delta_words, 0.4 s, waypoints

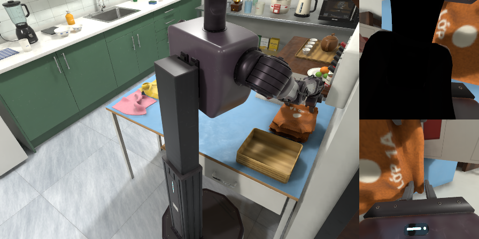R 702 858 1098, 32 92 22, 53 -37 76, 28. L 591 856 1171, 42 90 15, -53 37 -76, 28. Base. Camera 1739, -4 63 77, 100 6 0

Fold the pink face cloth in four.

R up 36 away 1 open 1 L right 1 up 36 away 2
